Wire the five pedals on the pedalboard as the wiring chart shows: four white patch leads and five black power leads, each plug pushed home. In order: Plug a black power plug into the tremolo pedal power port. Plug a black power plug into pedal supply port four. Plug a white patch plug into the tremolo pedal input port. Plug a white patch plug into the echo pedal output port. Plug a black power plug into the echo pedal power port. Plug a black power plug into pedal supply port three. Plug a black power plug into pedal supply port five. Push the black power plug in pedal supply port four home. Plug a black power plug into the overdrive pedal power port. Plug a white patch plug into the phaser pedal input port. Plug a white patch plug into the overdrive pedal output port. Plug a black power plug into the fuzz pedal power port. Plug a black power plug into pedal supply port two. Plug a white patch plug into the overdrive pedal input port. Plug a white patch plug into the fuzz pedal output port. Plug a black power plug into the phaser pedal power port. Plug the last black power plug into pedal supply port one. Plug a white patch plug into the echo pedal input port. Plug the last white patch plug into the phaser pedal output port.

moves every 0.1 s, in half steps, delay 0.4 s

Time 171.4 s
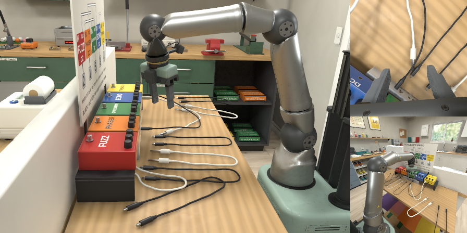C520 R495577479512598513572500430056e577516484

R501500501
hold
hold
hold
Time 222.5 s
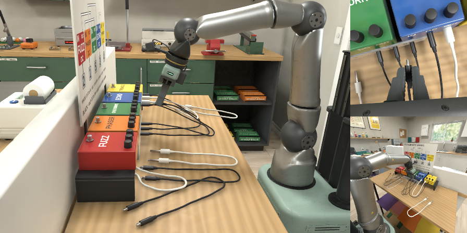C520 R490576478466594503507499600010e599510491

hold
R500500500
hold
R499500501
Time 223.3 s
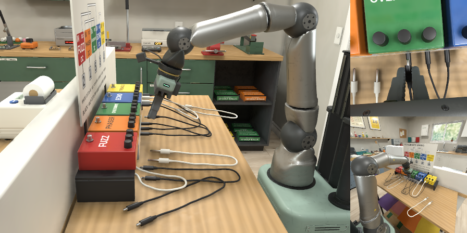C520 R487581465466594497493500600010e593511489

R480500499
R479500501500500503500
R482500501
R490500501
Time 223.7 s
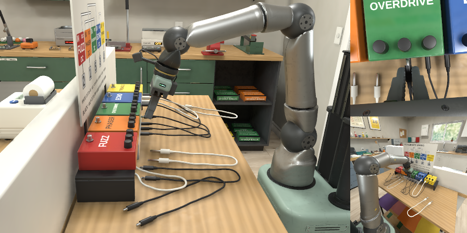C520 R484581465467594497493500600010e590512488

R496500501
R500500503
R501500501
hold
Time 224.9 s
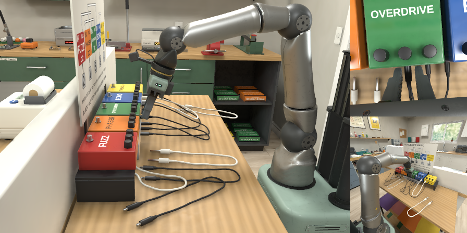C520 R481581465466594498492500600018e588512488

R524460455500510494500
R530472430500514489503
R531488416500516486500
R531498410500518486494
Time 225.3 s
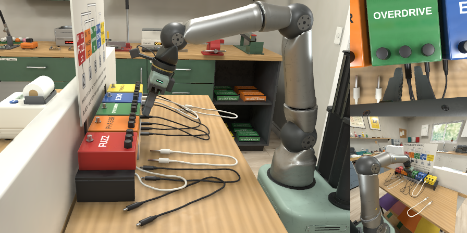C520 R482577465466594498493500600018e589512488

R533500406500520486500e474510461
R533500406498520486500e474514458
R534502405498518486500
R532506409498518486500
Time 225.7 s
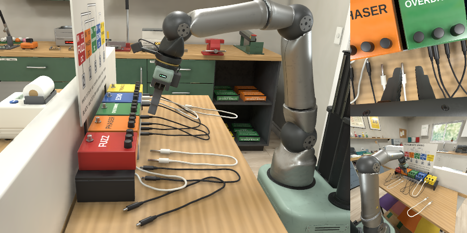C520 R489572449474597501504500600017e588512485

R528514410496518487500
R520536431496514490503
R507564466
R497570491499502499495
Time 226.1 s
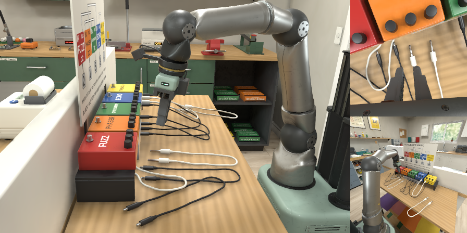C520 R496572428485599503519500598014e582515476

R496556501
R497532503
R499512501
hold
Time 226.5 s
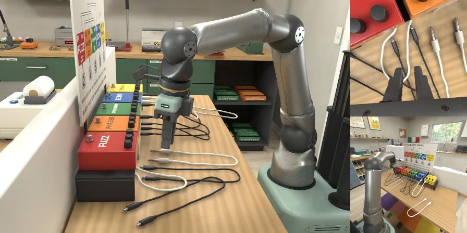C520 R500582416491600503527500596017e577519469

hold
hold
hold
R499514501
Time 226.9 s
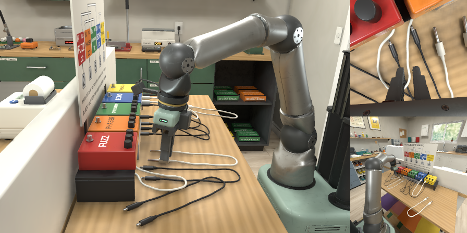C520 R499588416491600502527500596012e576519469

R497530500
R496544501
R496548501
R496540501
R497528500
R499514501
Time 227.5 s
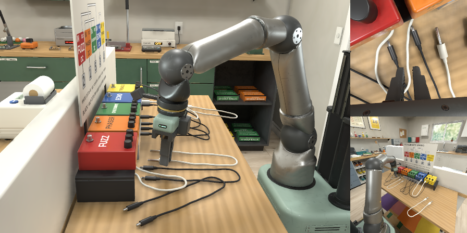C520 R499593416491600502527500596012e575519469

hold
hold
R500500500500500500488
hold
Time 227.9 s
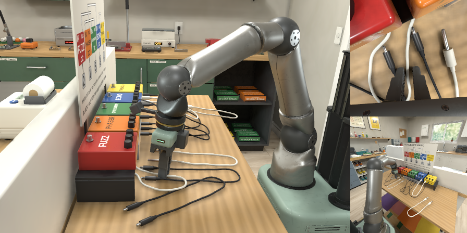C520 R498601416491600502527500596012e573521467

hold
hold
hold
hold
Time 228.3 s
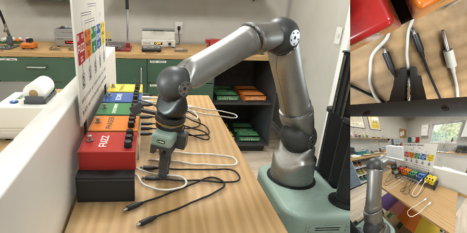C520 R498601416491600502527500596004e573521467

R510486499
R523474498500498500500
R542478498500494500500
R558490500501490499500
R569494501501488499500
R572498501500488500500
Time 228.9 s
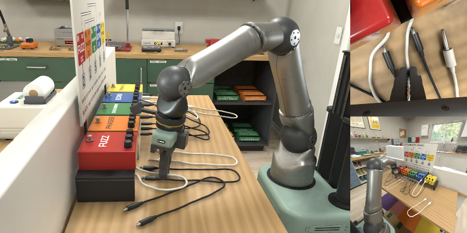C520 R499600416491600502527500596004e574520468

R572498501500486500500
R572498501499486499500
R571498499499488499500
R572498501501488499500
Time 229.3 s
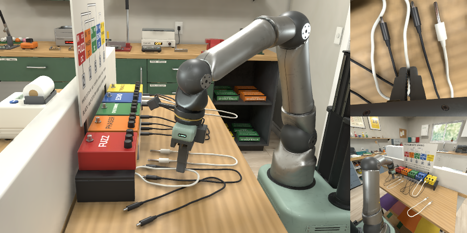C520 R511597416491600502521500598004e582516472

R572500501501486499500
R571500499500488500500
R558498500500490500500
R544498500500492500500
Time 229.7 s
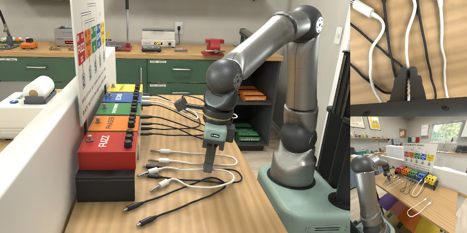C520 R526596416491600500511501599004e593512478

R523500501
hold
hold
hold
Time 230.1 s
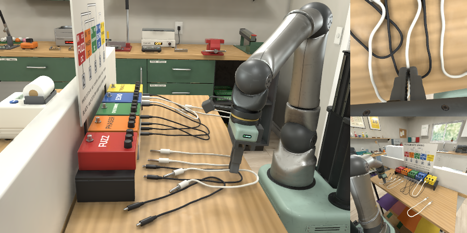C520 R542596416491600500502500600004e601511484

R500500500500498500500
hold
hold
hold
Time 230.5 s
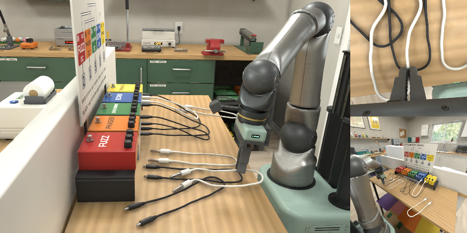C520 R545596417491600500500500600004e602510485

hold
hold
hold
hold
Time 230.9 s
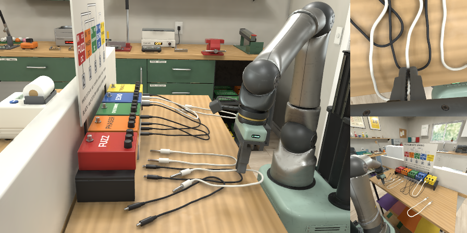C520 R545596417491600500499500600004e602510485

hold
hold
hold
hold
hold
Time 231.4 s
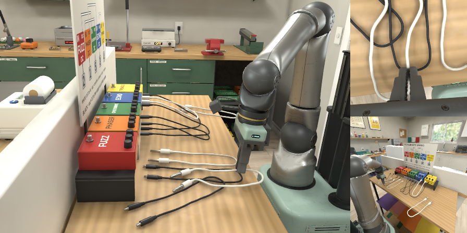C520 R544596417491600500499500600004e602510485

hold
hold
hold
hold
hold
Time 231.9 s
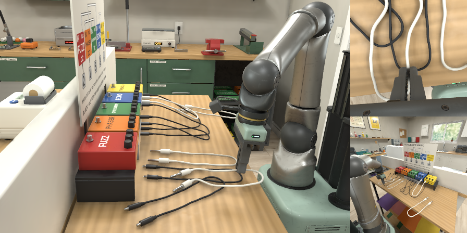C520 R544596417491600500499500600004e602510485

hold
hold
hold
hold
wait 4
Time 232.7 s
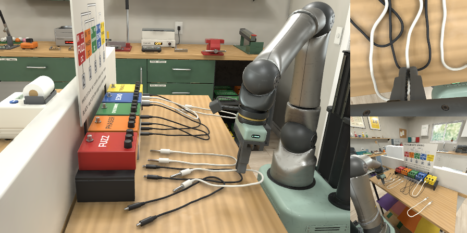C520 R544596417491600500499500600004e602510485

hold
R500512500
R500520500500500500514
R500516500500500500509
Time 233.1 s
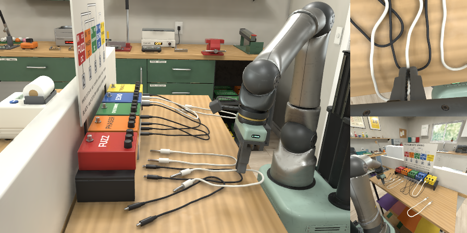C520 R544596417491600500499500600004e602510485

hold
hold
R500496500
R497482500
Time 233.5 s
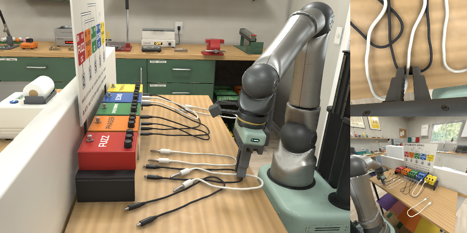C520 R544599417491600500499500600017e602510484

R494464500500498500505
R480450502501490504500
R465446503500484508500
R453464506498478510500
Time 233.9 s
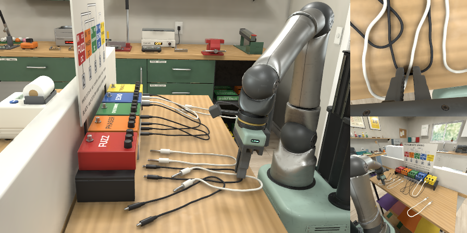C520 R544598416491600500499500600013e602510484

R447484505498474513500
R443498504498474513500
R443500504497474514503
R442502505495472513500
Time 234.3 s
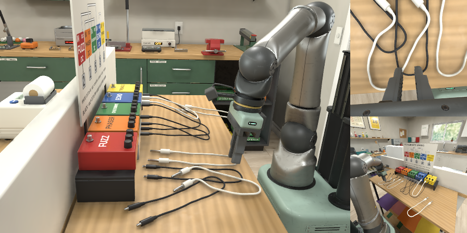C520 R539588417487599498490500600018e603510486

R445502505495472513500
R445502505495474513500
R449502504495476513503
R459502506495482510500
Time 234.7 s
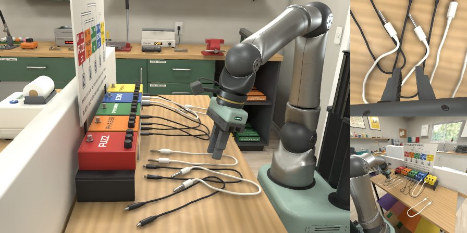C520 R526587418478597493470500595021e601510485

R473500503497488506500
R487500501497494503500
R496500498499498501500
R500500500
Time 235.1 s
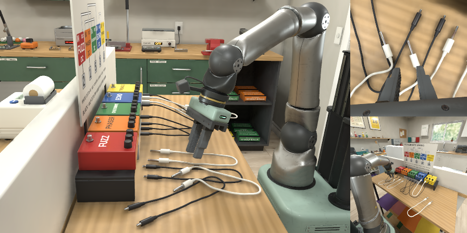C520 R514588419472595485452500588024e599511485

hold
R500502500500498500503
R499510501500492500500
R497520503500486500492
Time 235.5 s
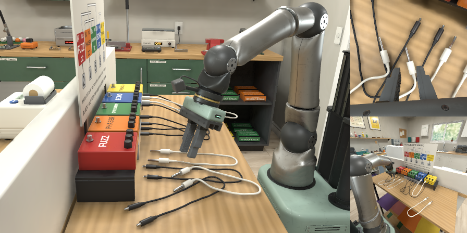C520 R512588419471594482448500585024e598511485

R496534504500478500500
R494544505500474500500
R494544503500482500500
R496538498
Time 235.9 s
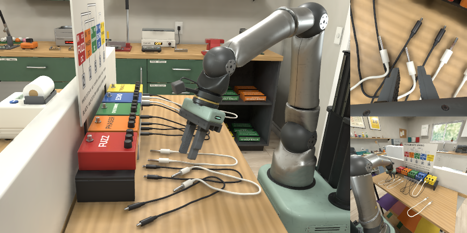C520 R512589420471594481445500583027e598511485

R497522497
hold
hold
hold
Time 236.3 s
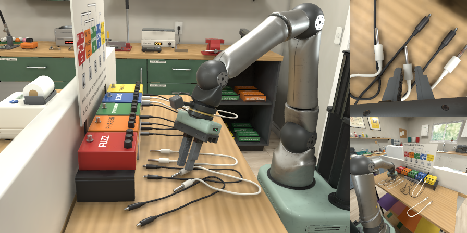C520 R511598420475594477433500574019e595511483

hold
hold
R500502500500500500481
hold
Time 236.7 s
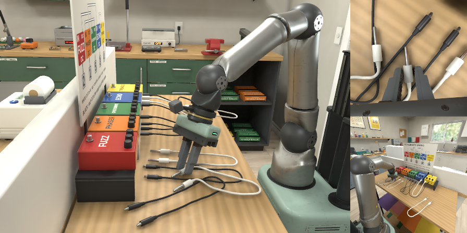C520 R510600420474594477433500574019e594512483

hold
hold
hold
hold
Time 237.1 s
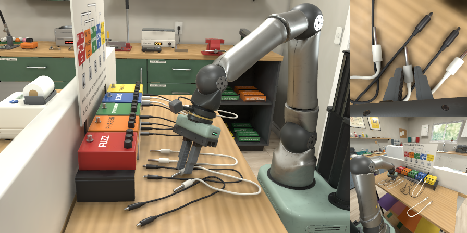C520 R510600420474594477433500574013e594512483

R503482500
R503458503
R503436506500504500500
R500428508500508500500
R491436511500514500500
R484456512499520499500
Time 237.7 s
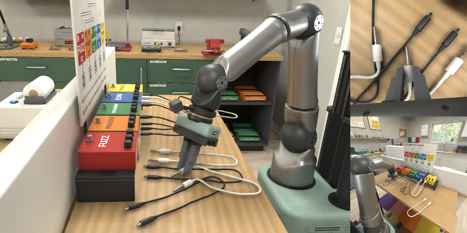C520 R510598420474594477433500574013e594512483

R483478511500520500500
R484490509500518500500
R484498507500518500500
R483502508500518500500
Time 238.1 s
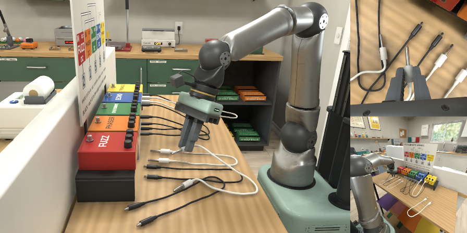C520 R510584422473594479438500578013e598511486

R483500508500518500500
R483500508500518500500
R484500507500518500500
R484502507500518500500
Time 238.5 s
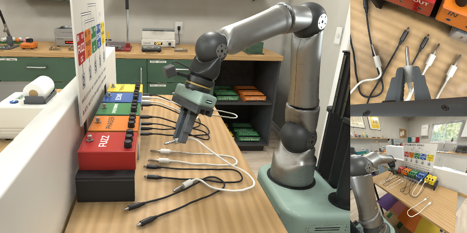C520 R506581424470594483450500587013e597511485

R483502508500518500500
R483500508500518500500
R483500508500518500500
R484502507500518500500
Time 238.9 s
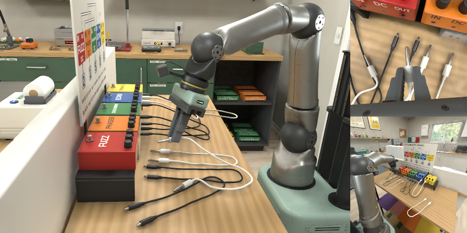C520 R503581426468594487463500593013e595511484

R484502507501518501500
R486500508501518501500
R486500508500516500500
R487500507500512500500
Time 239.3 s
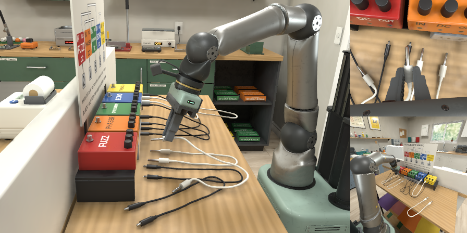C520 R499581428467594491476500597013e592512482

R493500504500508500500
hold
R500500500
hold
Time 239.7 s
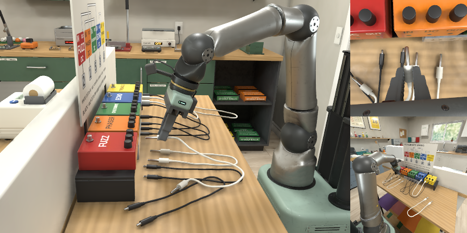C520 R496581429466594496488500599013e590513481

R499500499
R490500498
R480500499
R475500499
R475500499
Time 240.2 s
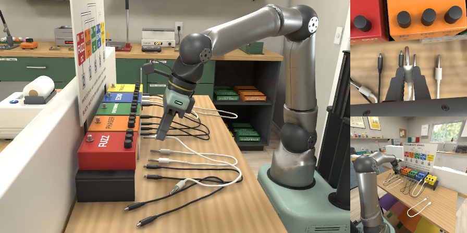C520 R494581430466594498493500600013e589513480

R475500499
R475500499
R472500499
R472500499
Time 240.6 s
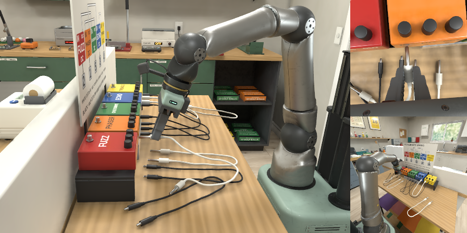C520 R491581429466594498493500600013e587514479

R466502499
R469502499
hold
hold
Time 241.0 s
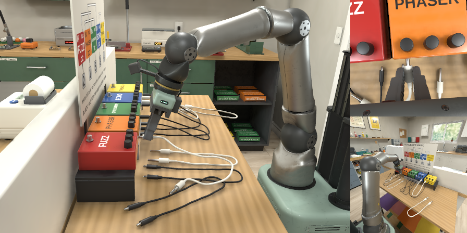C520 R486581429467594498493500600013e582515477

R490500501
R501500501
R504500502
hold
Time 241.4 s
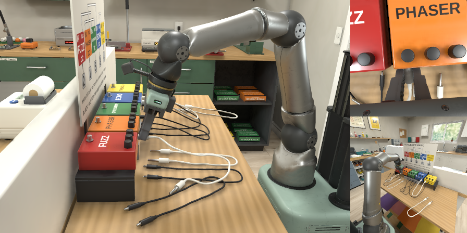C520 R484581429468595498493500600013e579516475

hold
hold
R501500501500500500514
R501496501500500500508
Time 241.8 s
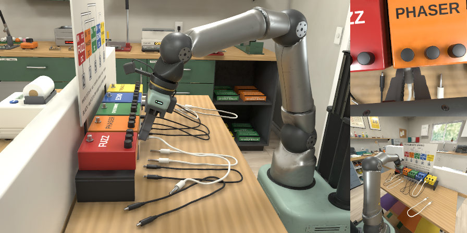C520 R484581429466594497493500600013e581516476

R507480499500498500500
R514462495500494500500
R526458487500482500500
R533466477500470500500
R535480473500466500500
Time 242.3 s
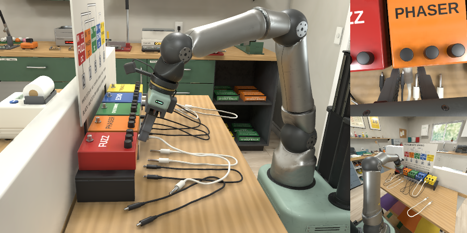C520 R484581429466594497493500600022e581516476

R533494471501464499500
R532500470500464500504
R532500470500464500500
R531500471500464500500
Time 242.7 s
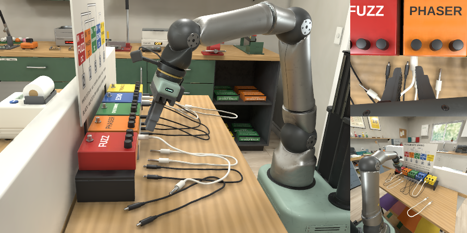C520 R489573426466594492479500598021e585514479

R532500470500464500500
R533498471500464500500
R532500470499462499500
R532506470499464499500
